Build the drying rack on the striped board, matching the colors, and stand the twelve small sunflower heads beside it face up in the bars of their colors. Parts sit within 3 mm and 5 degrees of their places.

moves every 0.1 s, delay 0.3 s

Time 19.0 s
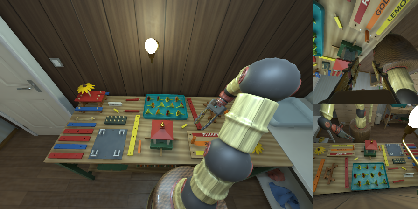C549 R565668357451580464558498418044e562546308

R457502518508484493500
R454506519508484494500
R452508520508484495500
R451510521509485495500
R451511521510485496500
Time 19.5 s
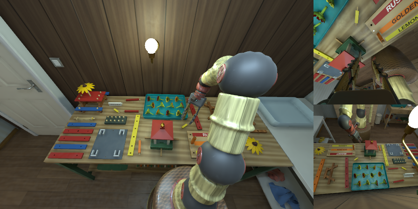C549 R543668366475590464580498440044e546543308

R450511521510485497500
R450511521510484497500
R451512522510484497500
R451512522510485498500
R450511522511485499500
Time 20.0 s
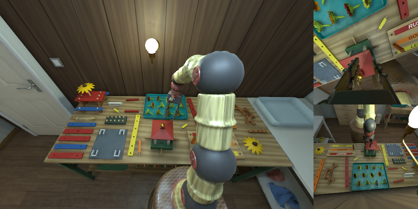C549 R517674378493596474594498466044e532545311

R451511522511484500500
R451512522511484500500
R451512522511484501500
R451512522511484502500
R451511523511485502500
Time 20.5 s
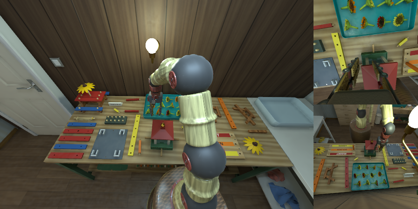C549 R490681390502600491600498495044e518549316

R452511523510484502500
R452511523510484503500
R452511523510484504500
R452511523510484505500
R452511523510484505500
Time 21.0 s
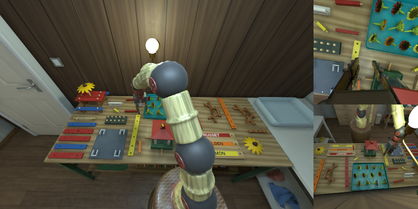C549 R463688402499600510597498525044e505556320

R452512523510484505500
R451513523510484506500
R452513523510484507500
R454513522509484507500
R456514522508484508500
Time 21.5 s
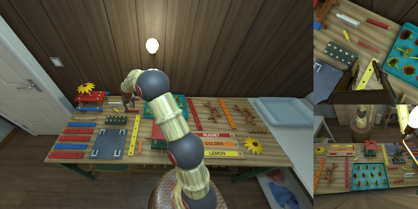C549 R435696414486596525585499552044e494566326

R458516521508484508500
R463518519508484508500
R474521514506488507500
R487523510503494505500
R495520507
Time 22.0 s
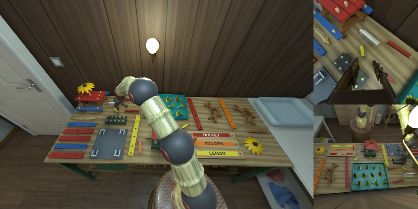C549 R411705424466589531566499575044e485581333

R498514506501499501500
R500507504
R501502502
R501499500
hold
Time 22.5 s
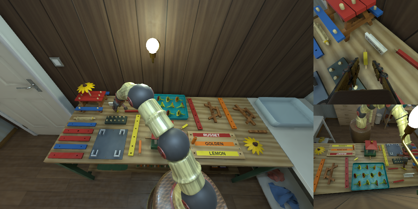C549 R405715427461587531561499579044e483590337

R502499499
hold
hold
hold
hold
R503497500
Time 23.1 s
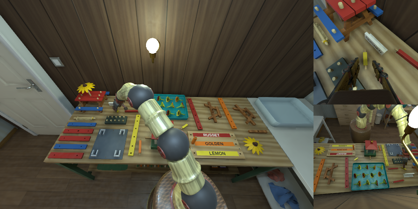C549 R405715428461587531561499579044e483590338

hold
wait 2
R498506501500500501488
R495514503
R493521505500499500500
R492519506
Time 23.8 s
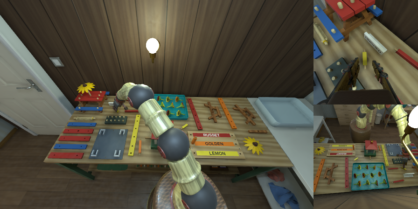C549 R406715428461587531561499579044e482591338

R494515504
R496509502
R499503501
R501501500
R501498500
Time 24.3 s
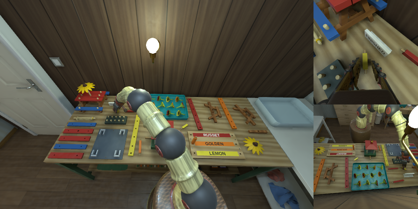C549 R402725430461587530561500579032e479601341

hold
R501498499500500500475
hold
hold
hold
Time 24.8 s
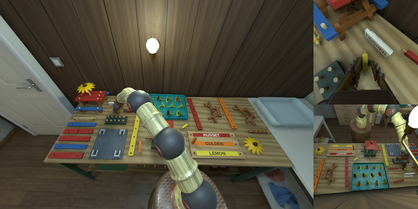C549 R401727431461587530561500579032e479602342

hold
hold
hold
hold
hold
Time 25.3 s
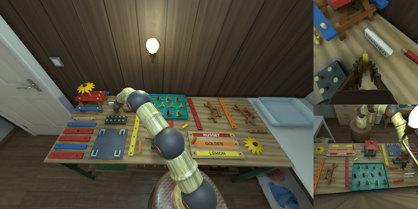C549 R401727431461587530561500579017e479602342

hold
R501488499
R502477499
R508463497499503499500
R517458493497507497500
R529458488495511495500
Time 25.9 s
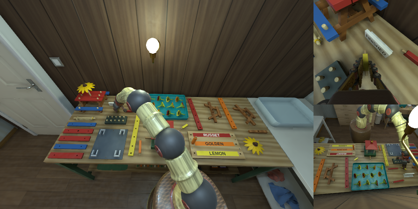C549 R401722431461587531561499579017e480599340

R541467483493514493500
R547473481493515493500
R549474481492515493500
R550475480492515494500
R550476480492514494500
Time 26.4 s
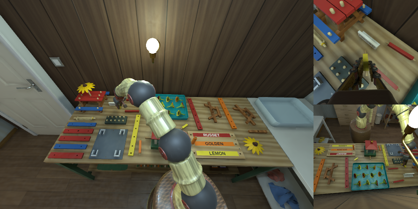C549 R417704425474592530575500566017e486579333

R550477479492514495500
R550478479491515495500
R550478478491515495500
R550478478491514496500
R549478477491514497500
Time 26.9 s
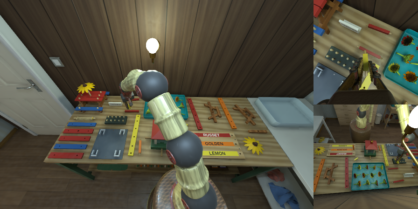C549 R445690413491598520591500541017e497564325

R549479476490514497500
R549479475490514497500
R548479474490514498500
R548479473490514498500
R548480473490514498500
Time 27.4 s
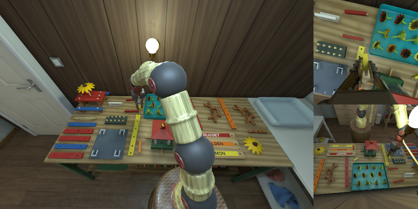C549 R470679401499600506599501517017e509554318

R547480472490515499500
R547481471490514500500
R546481470491514500500
R546481470491514500500
R545481469490514501500
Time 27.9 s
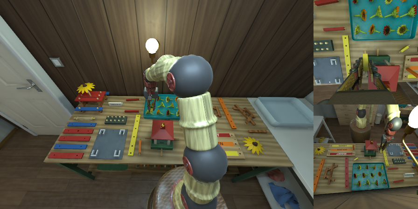C549 R492670389499600491600501493017e522545309

R545482468490514502500
R545482468490514502500
R544482467491514502500
R543482467491514503500
R543482466491514504500
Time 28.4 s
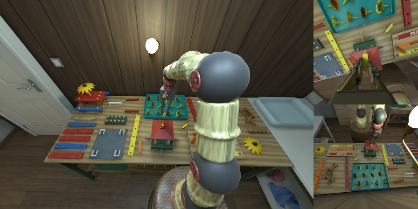C549 R518660371490596475594500465017e533539299

R544483467491514504500
R544484467491514504500
R543486467491514505500
R541490467491515505500
R539496469492516506500
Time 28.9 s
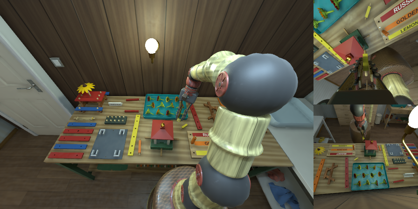C549 R539652356476591466583501444017e542536289

R537501471492516506500
R533507474492515507500
R529513476493515508500
R525520480494516508500
R522525482494516508500
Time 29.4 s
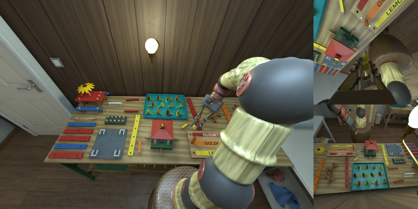C549 R559651341455582464563501422017e551537287

R518531484495516508500
R514537487496516509500
R510543490496515509500
R508548493497515509500
R504551496498515508500
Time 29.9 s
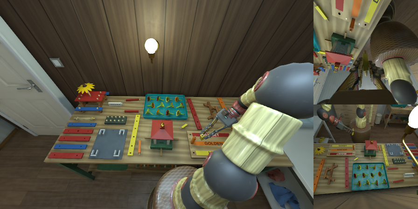C549 R571669332430567475534500406017e568544295

R501552498499515508500
R499551499499513507500
R499549499500512506500
R499542499500509504500
R499532499500506502500
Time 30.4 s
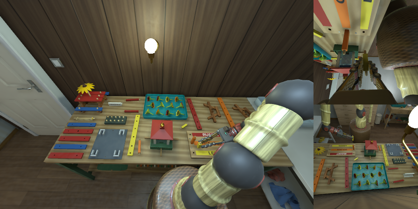C549 R572694331416554491510500401017e592564306

R499521499500503500500
R499514500501502500500
R500508499
R500503499
R500500499
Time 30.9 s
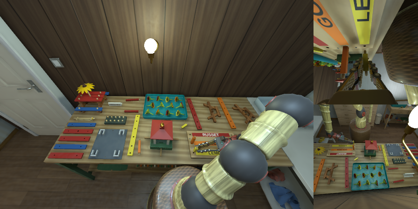C549 R572711331413549500500500400017e603578309

Re507497506
Re507497506
hold
hold
hold
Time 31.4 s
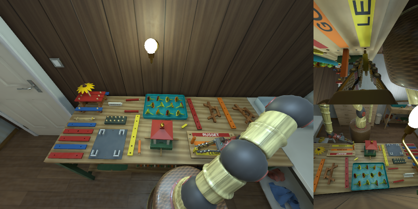C549 R572712331413549501499500400017e605578310

hold
Re504498503
Re505498504
Re505498504
hold
R500500499499500500500
Re505500506
R500500499499499499500
R499500499
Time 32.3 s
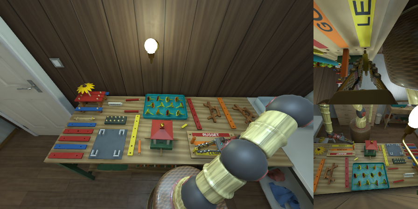C549 R572712331413549500499499400017e605579310

R499500499499500500500
R499501499
R500503499
R500504499
R499504498
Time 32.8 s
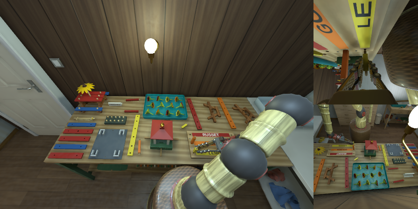C549 R572713331413550499500498400017e606579312

R499503498
R499503499
R500503499
R500503499
R500503499
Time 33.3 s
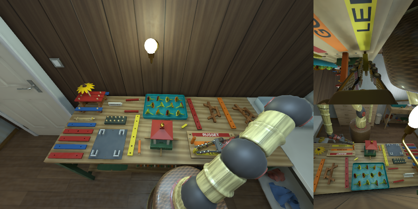C549 R572716331413550499500498400017e607581312

R499504499
hold
hold
R500499499500500499515
hold
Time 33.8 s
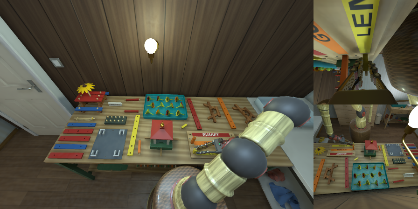C549 R572718331413550499500498400017e608583313

hold
hold
hold
hold
hold
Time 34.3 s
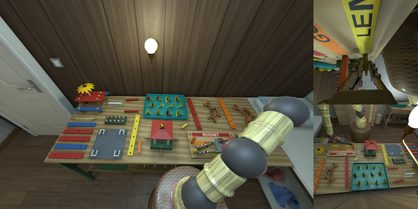C549 R572718332413550499500498400020e608583313

hold
R500498499
R506493498
R513486497
R521475493
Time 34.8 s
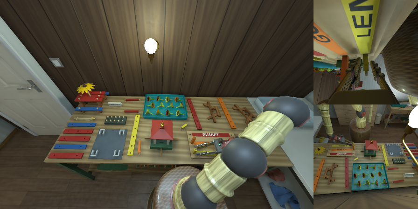C549 R572718331414550499500497400032e608583313

R525467488
R521468484
R514473482
R507481484
R503487489
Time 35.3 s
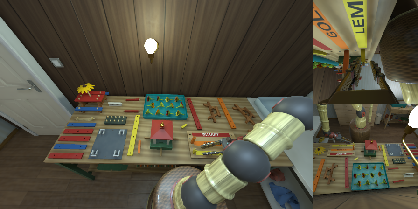C549 R583705327414551500499498400032e607574305

R501492493
R501495496
hold
hold
hold
